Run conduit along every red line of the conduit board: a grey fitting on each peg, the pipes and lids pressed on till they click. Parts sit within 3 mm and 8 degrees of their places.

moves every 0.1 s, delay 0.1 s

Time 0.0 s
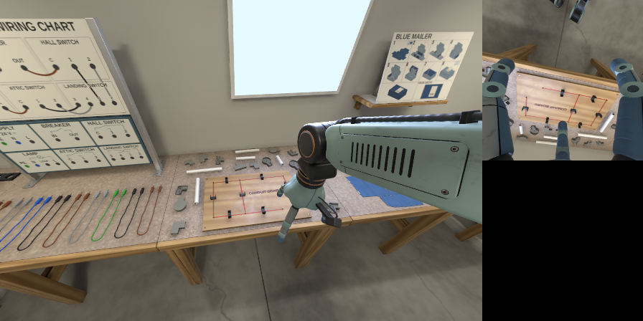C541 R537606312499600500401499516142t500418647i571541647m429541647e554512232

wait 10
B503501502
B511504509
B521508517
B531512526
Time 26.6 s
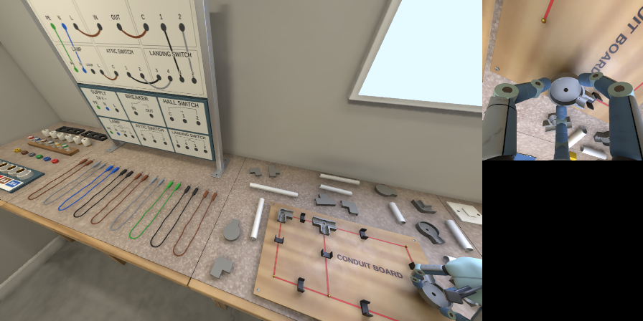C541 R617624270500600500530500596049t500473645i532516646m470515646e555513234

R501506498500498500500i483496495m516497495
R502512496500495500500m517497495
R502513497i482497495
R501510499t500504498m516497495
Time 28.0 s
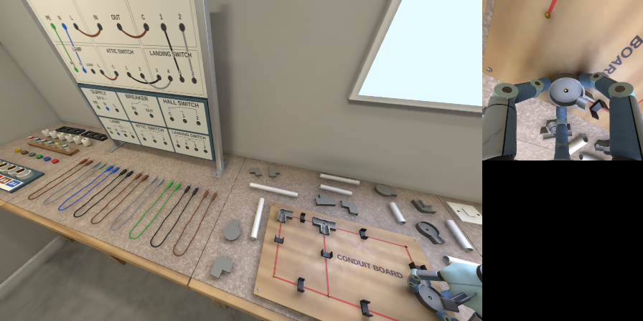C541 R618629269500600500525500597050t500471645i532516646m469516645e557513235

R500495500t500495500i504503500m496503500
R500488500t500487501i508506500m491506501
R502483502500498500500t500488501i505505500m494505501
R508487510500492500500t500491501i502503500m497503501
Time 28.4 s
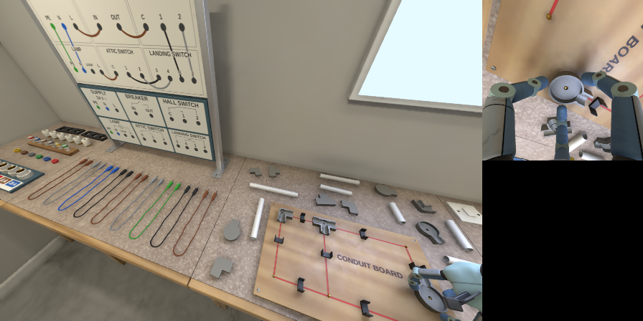C541 R618625269500600500525500597065t500463646i538520646m463520646e555513234

R517495519500485500500
R527498530500476501500t500498500
R533498538500469500500t500499500
R536498542500467500500
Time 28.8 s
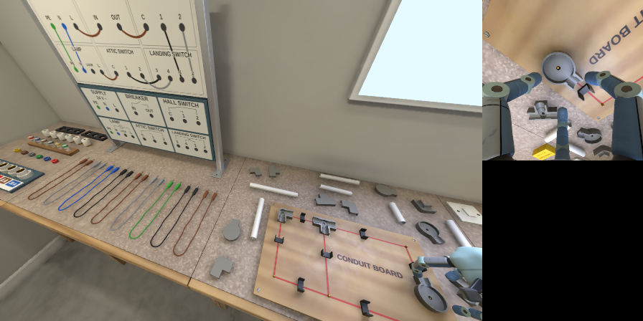C541 R627623279500600500497500600072t500457646i539522646m462521647e565516241

R537497542500466500500
R537497542501466500500
R537497542501466500500
R536497542501466499500
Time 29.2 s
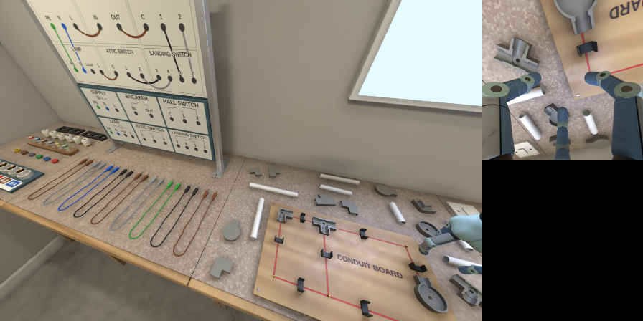C541 R641622295499600499453500588072t500456646i539522646m462521647e577522250

R535497540501468499500
R529498533501474500500
R522499524501480500500
R511499513501489499500
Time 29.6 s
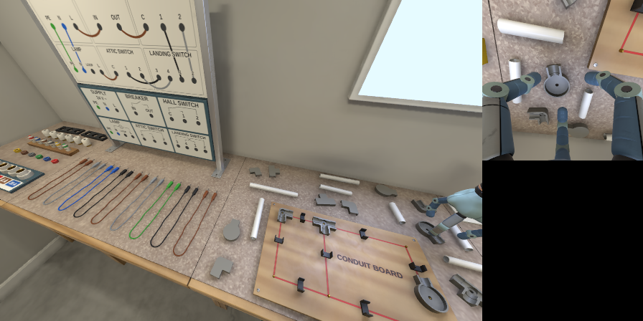C541 R657620313499600500416499555072t500456646i539522646m462521647e592535262

hold
hold
R500500499
hold
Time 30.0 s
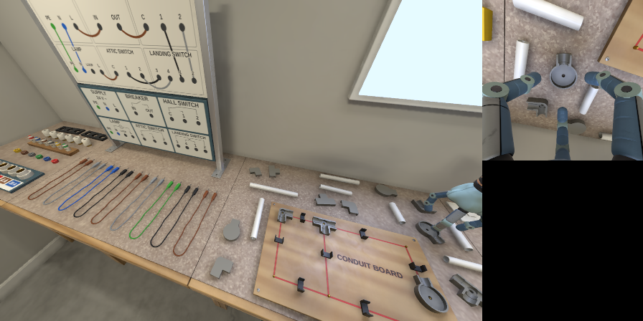C541 R658620316500600500413500549072t500456646i539522646m462521647e592536262

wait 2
R501500499
hold
R500500500
hold
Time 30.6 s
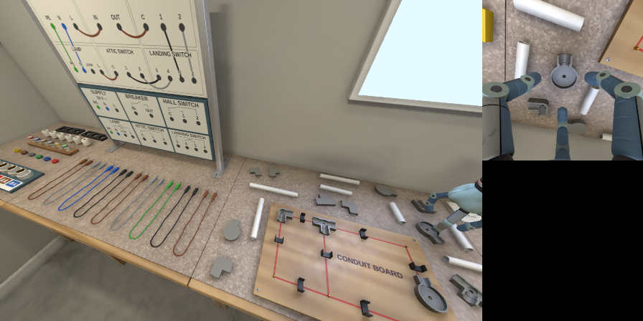C541 R659620315500600501413500549072t500456646i539522646m462521647e593536262

hold
R499509500
R499519501499501500500
R499525501
R498526501500501500500
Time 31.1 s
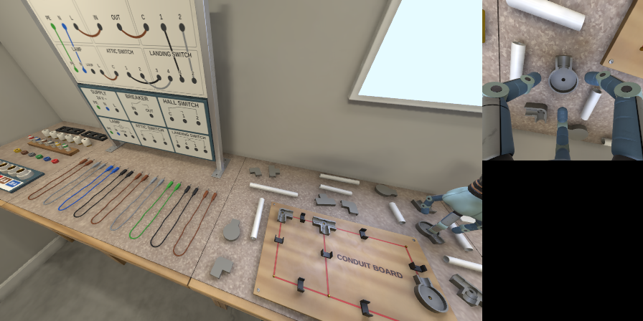C541 R658627316500600500414500550072t500456646i539522646m462521647e594538264

R498520501
R499514500
R500507500
hold
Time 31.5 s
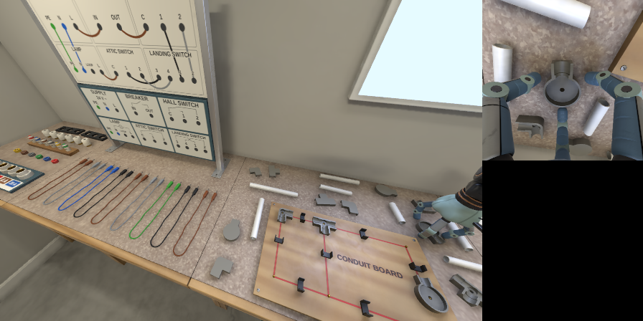C541 R658633316500600500414500551072t500456646i539522646m462521646e594539265

Rm499501500
hold
Rt500506500i495497500m505498500
Rt500512500i490494500m510494500
Rt500512500i490494500
Rt500507500i490494500m510494500
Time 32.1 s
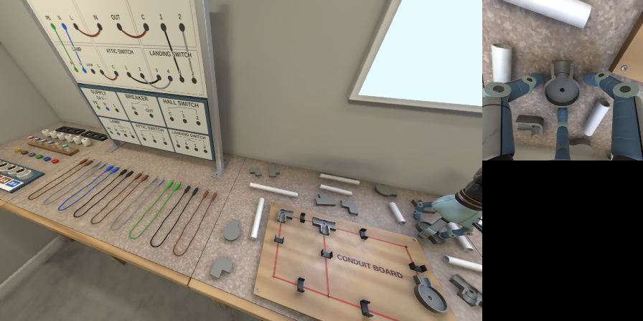C541 R658633316500600500414500551064t500462646i535520646m465520646e594539265

Rt500505500i496498500m504498500
Rt500503499i496498499m503498499
Rt500507498i491495497m509495497
Rt500511496i486492495m514492495
R500499499
R497488497500503500500
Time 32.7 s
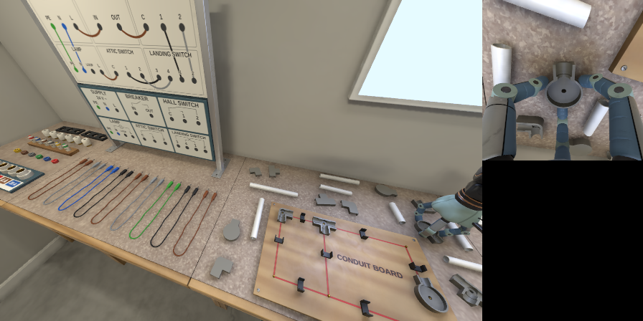C541 R658633316500600500414500551051t500469646i530517646m470517646e594539265

R492477493500508500500
R479475481500518500500
R467479469500528500500
R460487463500534500500
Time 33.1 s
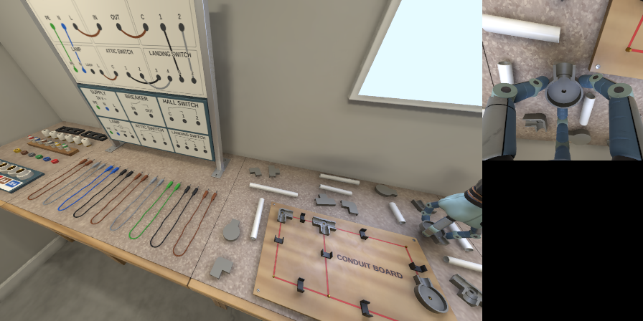C541 R649624308500600501430500571051t500469646i530517646m470517646e585529258

R457494461499537500500
R457497460499538500500
R456498460500539501500
R456498460500538501500
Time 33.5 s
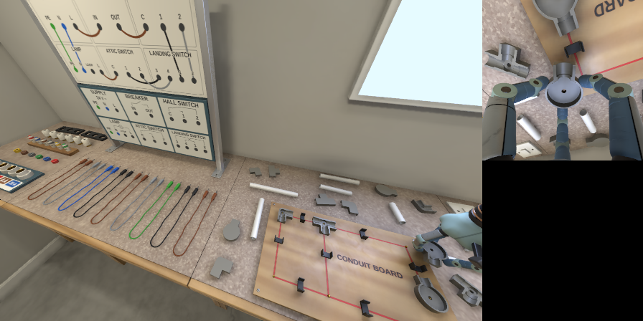C541 R631622291501600501479499598051t500469646i530517646m470517646e569518245

R457498460499538501500
R457499460499537501500
R456499460499538500500
R456499461499538500500
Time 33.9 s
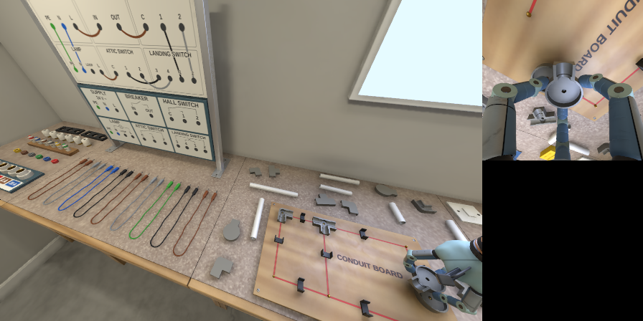C541 R614621275500600500529500596051t500469646i530517646m470517646e555513234

R459501462500536501500
R467505469500529501500i486492495m514493495
R477508479499521501500
R488506490499511501500
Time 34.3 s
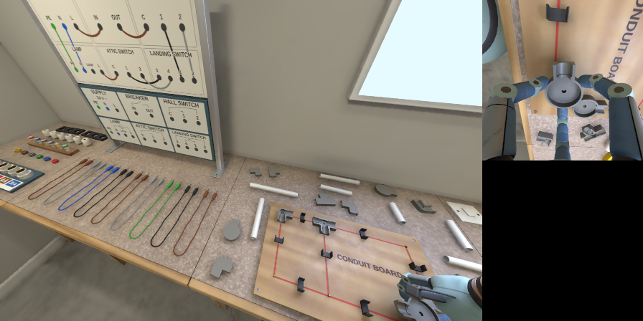C541 R597623260500600500572500569051t500469646i530517646m471517646e537512220

hold
R500500500
hold
R500501500
R499507498
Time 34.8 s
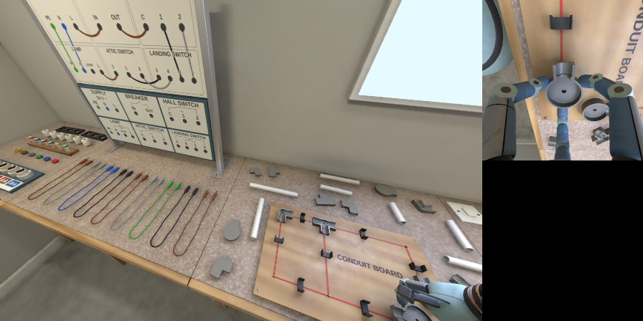C541 R596624259500600500574500567051t500469646i530517646m471517646e537512219

R499512497
R499512498
R499510500
R500508500
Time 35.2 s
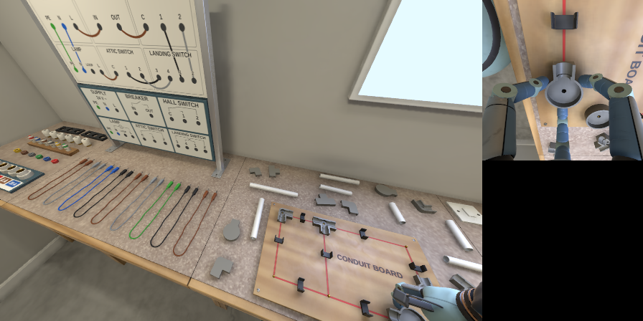C541 R596629258500600500574500567051t500469646i530517646m471517646e539512221

R500506500
hold
hold
Rt500507498i490494497m511495497
R500500500t500502499i496498499m504498499
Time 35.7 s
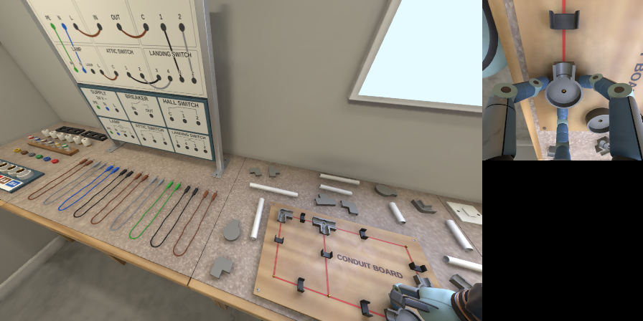C541 R596630258500600500574500567051t500468646i530517646m470517646e540512222

R500498500t500499500i501500500m499501500
R500495500t500497500i503502500m497502500
R500489500t500495500i504502500m496502500
R501483500500499500500t500492500i506503500m494504500
R510483499500496500500i503502500m497502500
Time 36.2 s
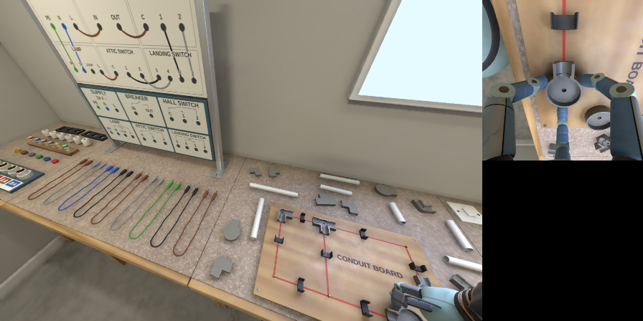C541 R596627258500600500574500567059t500464646i533519646m467519646e537512220

R521486497500492500500
R535491495500487500500
R547494492500482500500
R552497490499479500500
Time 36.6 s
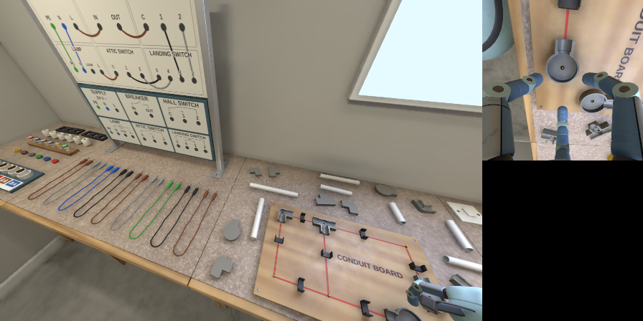C541 R608621257500600500562500578066t500459646i536520646m465520646e543512227

R553499489499477500500
R552500485500475499500
R552499481500472499500
R549499476500469499500
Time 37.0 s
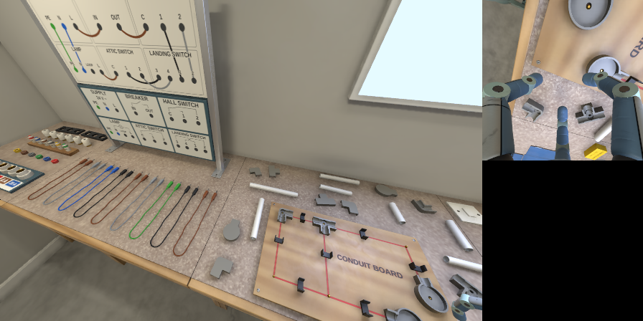C541 R628621252499600500536500593066t500459646i535520646m465520646e556513233

R545499474500469499500
R536499477500473499500
R525500482499479499500
R513500490499488499500
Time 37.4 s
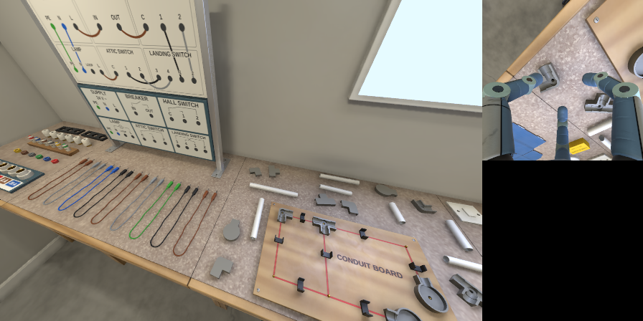C541 R648620241499600501488499599066t500459646i535520646m465520646e573516235

hold
R500500500
hold
R500502500t500504500i496498500m504498500
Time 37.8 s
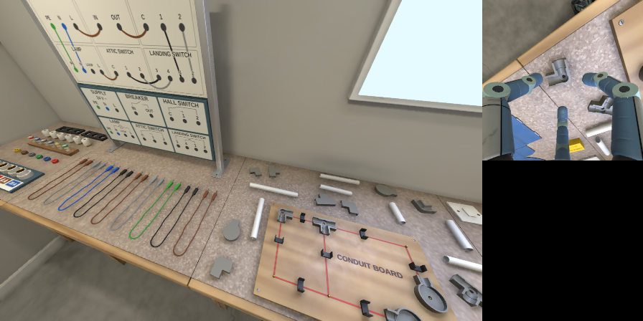C541 R650620239500600500482500598066t500459646i535520646m465520646e573516235

R500509500
R500518499500499500500t500504500
R501524499t500501500i499499500
R501526499500499500500t500505499i494497499m506497499
